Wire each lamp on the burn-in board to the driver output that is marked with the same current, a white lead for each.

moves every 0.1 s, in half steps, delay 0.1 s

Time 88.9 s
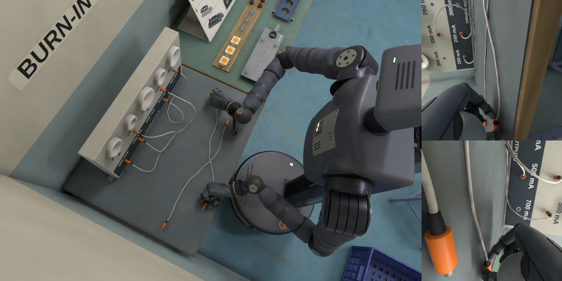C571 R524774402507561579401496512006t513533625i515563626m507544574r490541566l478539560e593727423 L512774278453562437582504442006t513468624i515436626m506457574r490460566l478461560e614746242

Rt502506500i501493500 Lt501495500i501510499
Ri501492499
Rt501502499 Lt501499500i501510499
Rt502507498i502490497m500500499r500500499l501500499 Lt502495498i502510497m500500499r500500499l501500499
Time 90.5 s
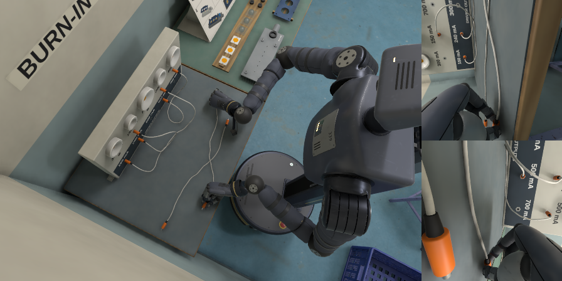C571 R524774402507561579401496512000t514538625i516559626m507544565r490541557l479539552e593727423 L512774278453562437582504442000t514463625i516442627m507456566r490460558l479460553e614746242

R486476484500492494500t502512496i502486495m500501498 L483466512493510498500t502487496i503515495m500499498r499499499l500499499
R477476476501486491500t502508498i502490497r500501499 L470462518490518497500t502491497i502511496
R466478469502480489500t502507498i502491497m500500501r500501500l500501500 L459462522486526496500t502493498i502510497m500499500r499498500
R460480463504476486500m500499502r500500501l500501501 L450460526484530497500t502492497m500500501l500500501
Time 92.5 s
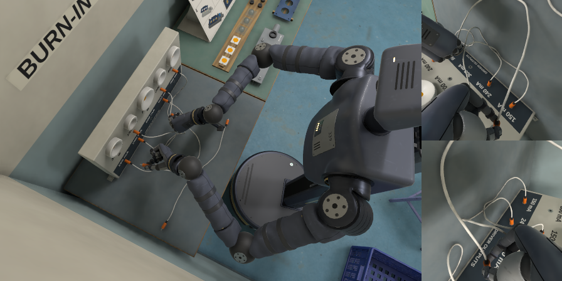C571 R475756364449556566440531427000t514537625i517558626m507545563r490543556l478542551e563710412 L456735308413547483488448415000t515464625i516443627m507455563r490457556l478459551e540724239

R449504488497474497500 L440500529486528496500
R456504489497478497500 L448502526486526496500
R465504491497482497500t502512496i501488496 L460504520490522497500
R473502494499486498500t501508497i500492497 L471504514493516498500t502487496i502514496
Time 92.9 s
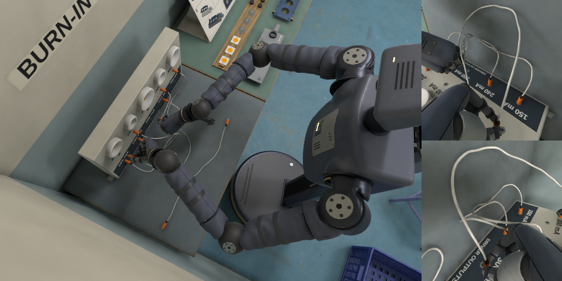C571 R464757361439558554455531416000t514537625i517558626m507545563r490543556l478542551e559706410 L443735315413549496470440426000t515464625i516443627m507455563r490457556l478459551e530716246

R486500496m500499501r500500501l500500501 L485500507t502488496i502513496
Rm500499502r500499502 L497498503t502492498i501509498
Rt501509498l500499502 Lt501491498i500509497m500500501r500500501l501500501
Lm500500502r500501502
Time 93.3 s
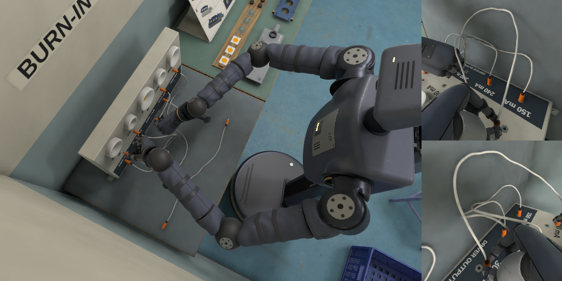C571 R461757361437558551459531414000t514536625i516558626m507544564r490542557l478541552e557705409 L441735317413549500466439429000t515464625i517442627m507455563r490457556l478459551e527713249

Lt501491497l501500502
hold
R500502500 L499502498
R498510501508500497500 L494508496507500496500
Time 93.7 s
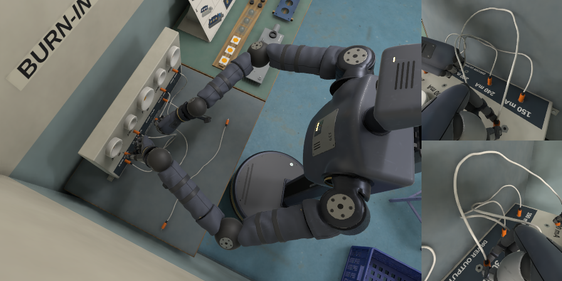C571 R461757361437558551459531414000t514536625i516558626m507544565r490542558l478541553e557705409 L441735317413549500466439429000t515464625i516442627m507455565r490458558l478459553e527713249

R496518499515500493500e482490479 L491516492515500493500
R492524501518500492500 L489520491518500492500
R492524501520500491500 L489520491520500491500
R494518500518500492500 L489514493516500492500
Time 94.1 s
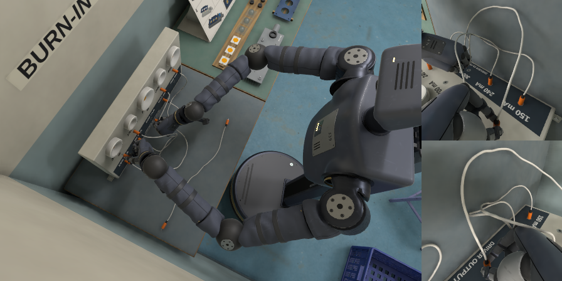C571 R460761361440555558461542418000t514536625i516558626m507544565r490542558l478541553e555704405 L439739316415553505463449422000t515464625i516442627m507455565r490458558l478459553e528714248

R496510499513500494500i501490497m500500501l501500500 L492508496513500494500
R494506502i501491497 L494502502
R495502504 L492500503
R492500503 L493500504
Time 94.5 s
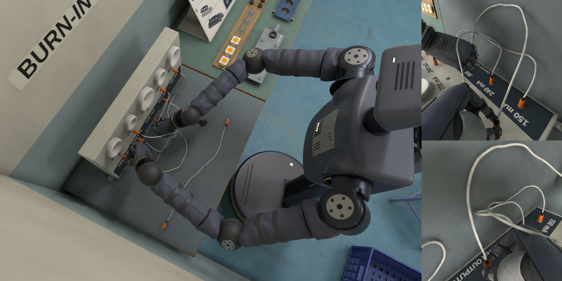C571 R459763362442553562462550422000t514536625i516558626m507544565r490542558l479541553e552703400 L437741315418556509461456419000t515464625i516442627m507455565r490458558l478459553e529715249

R492500503 L493502504
R492500503 L492500503
R495500504 L494498502
R497500503 L496498501t500490497i502510497m500500501r500500501l500501500
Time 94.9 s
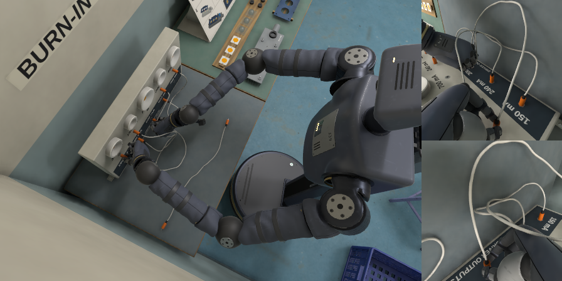C571 R457763363442553562462550422000t514536625i516558626m507544565r490542558l479541553e552703399 L435741316418556509461456419000t515464625i516442627m507455565r490458558l478459553e528714250

L496500501t500489497i502512496r500499500
Lt500488497i502513496m500500499r500499499l500500499
R498500501t501510497i501490497 Lt501487496i502514495m500500498r500499498
Rt501511497i502489497m500501499r500501499l500501499 Lt501485495i502515495l500499498
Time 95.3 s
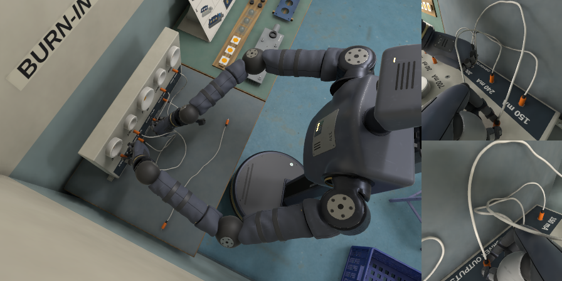C571 R457763363442553562462550422000t515536625i516558626m507544565r490542558l479541553e552703399 L435741316418556509461456419000t515464625i516443627m507455565r490457558l478459553e527714251

Rt502515495i503485495 Lt501481493i503519493
R496500501t503522492i504478492 L496500501t502474489i505527488
R495500504t503523491i504477491m500500499 L494500502t503473488i506529487m500500499
R495500504494500502500t502521492i503479492r500500499l500500499 L493500504495500504500t503473488r500500499
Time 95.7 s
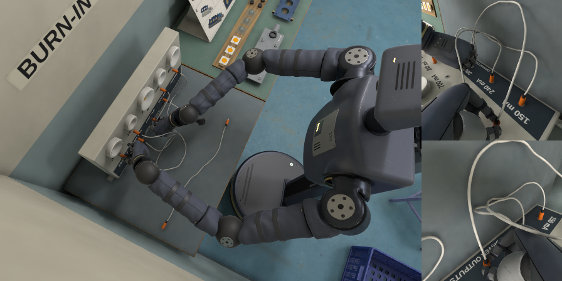C571 R457763363442553562462550422000t515537625i516557626m507545564r490543557l478542552e552703399 L435741316418556509461456419000t514463624i516443627m507455564r490457557l478458551e527714251

R494500508487500506500t503524491i505477490 L491500505487500506500
R493500511484500508500t503526489i505474488m500500499 L492500507484500508500
R493500511484500508500t503528488i503472487 L492502507482500508500
R491500511484500508500 L491502505482500510500
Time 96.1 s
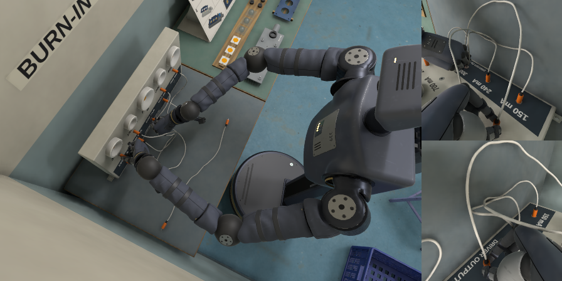C571 R457763363440556556461540417000t515537625i516557626m507545563r490543556l478541551e553704402 L435741316415553504463447423000t515462624i516443627m507455563r490457556l478458551e527713252

R491502511484500508500i505472487 L489502506484500510500
hold
hold
hold
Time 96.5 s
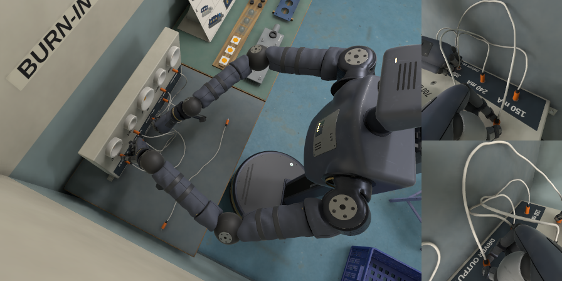C571 R457763363437559551460531414000t514537625i517557626m507545563r490543556l478541551e556705405 L435741317413549500466439428000t515462624i516443627m507455563r490457556l478458551e526712253

R497502503i504473487 L494500502t501480492i504523491
R501500502t503519492i503481491m499500502r500500502l500499501 L498500501t500493498i501508498
Rt502502497i500497497m499500504r500497503l501497503 L500502500498500501500t500501500i500499500
R500502500t501490499i498509499m499500508r500499505l501498507 Lt500502500i499498500
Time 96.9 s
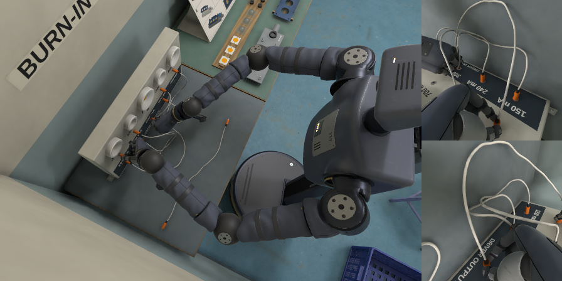C571 R457763364437559551459532414000t514537625i519557626m506545564r490542557l478541552e556706406 L435741317413549500466439429000t515463624i516442627m507455563r490457556l478458551e526712253

R503504497t501488500i496510499r500499504 L501502497t500503500i499497500
R506506494t501488501i497511500m500501506r500499504l500500505 L505502496t500503499i499496499
Rt500495500i498505500m500500505r500500504l500500502 Lt500511499i499490498m500501505r500502504l501501504
Rt500499500i499501500m500500505r499500505l500500502 Lt500510500i499492499m500501504r500501504l500501503
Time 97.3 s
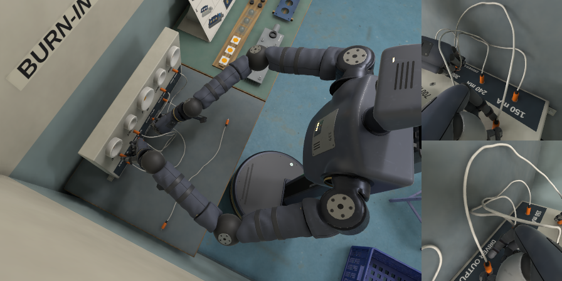C571 R457764363437559551459532414016t515526624i515568625m506545572r490540563l478539558e557706406 L435741316413549500466438429005t515467624i515439626m507455563r490457556l478458551e526713252

Rt500501500m500499505r499500506 Lt500506500i500495499m500501508r500502507l501502506
Ll500501503
Rt500504500i500497500m500499500r500500502 Lt500494500i500505500m499500507r500501506l501501505
Rt500505500i500496500m500500498r500500498
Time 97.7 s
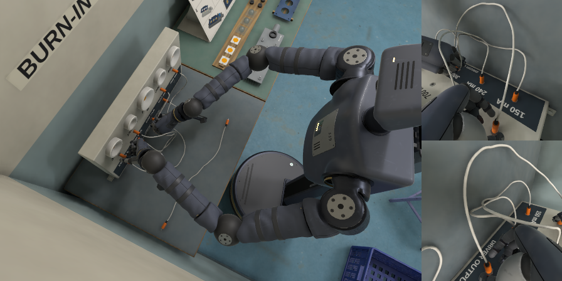C571 R457763363437559551459531414015t515526624i515568625m506544577r490540569l478539560e557706406 L435741316413549500466438429015t515474624i515432625m507457571r490459563l478461557e526713252

R503500501
Rt500504500i500496500 L501500502t500496500i501506500
Rt500504500i501496500m500500499 Lt500497500i501506500
Ri501496500 Lt500496500i501506500
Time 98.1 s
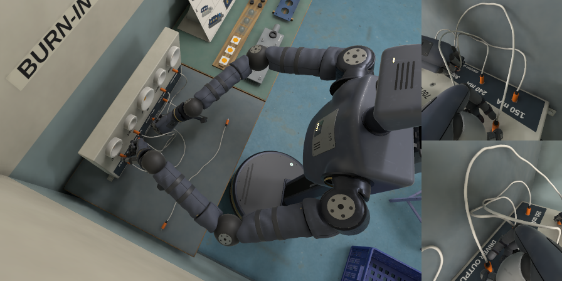C571 R458764363437559551459532414008t515531624i515564625m506543575r490540567l478539560e557706406 L435741316413549500466439429006t515468624i515438626m506457574r490460566l479461559e527713252

Rt500504500i501496500 Lt500496500i500506500
Rt500504500i500496500 Lt500496500i500506500
Rt500504500i500496500 Lt501495498i501507497m500500499
R497500499t499500500i500499500 Lt502484494i504518492m500500497r500500497l500500498
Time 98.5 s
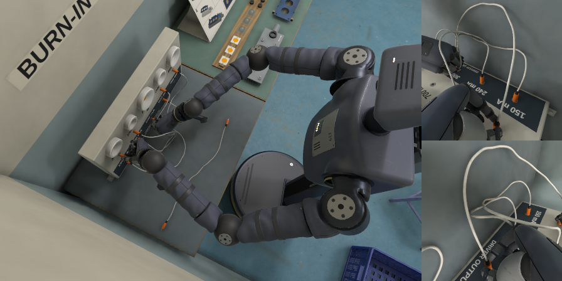C571 R458764363437559551459532414002t515535625i516560626m506543574r490540567l478539560e557706406 L436741316413549500466439429002t515466625i516443627m506457575r490460566l479461559e527713252

R497500497t501512496i502488496m500500499r500501498l501500499 L498500501t503473488i505527486
R494498502t502524490i504477490m500500497r500500497l501500497 L496498501t504470486i505528485m500500497r500500497l501500497
R494498506t504532485i506470485 L494498502i503528485m501500497r500500497l501499497
R492500507t503530486m500500497r500500497l501500497 L492500503m501500497r500500497
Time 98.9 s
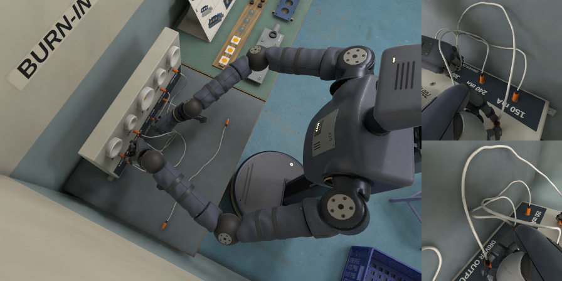C571 R457763363437559551459531414000t516537624i517558625m506543572r490540565l479539558e557706405 L435741316413549499466438429000t515464624i517444625m506456571r490460563l479461557e526712252

R490500508m500500497r500500497l501500497 L489500504504500499500t504472487i505529485m500500497r500500497l500500498
R488502508513500496500m500500497 L488498502515500493500m500500497r500500497l500500498
R488502508528500489500m500500497r500500497l500500498 L485496501526500489500
R485502507535502484500m500500497l500500498 L483498499533500487500m500500497r500499497l500499498
